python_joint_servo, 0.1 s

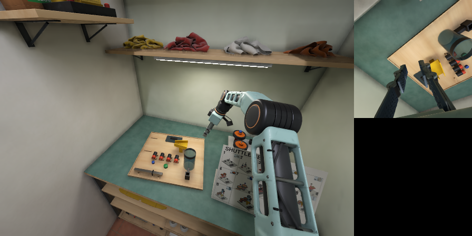R joints -6 52 10 60 8 60 113, 682 198 203, 8 28 -96, -96 26 0, 33. Torso joints 401. Base. Camera 3 164 756, 78 28 -56, 33 -94 0
arm.servo_j([-0.099, 0.911, 0.175, 1.056, 0.148, 1.051, 1.969])
arm.gripper.move(0.033)
torso.move(0.401)
base.move(0.000, 0.000, 0.000)

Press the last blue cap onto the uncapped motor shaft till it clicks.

arm.servo_j([-0.145, 0.922, 0.189, 1.029, 0.104, 1.104, 1.889])
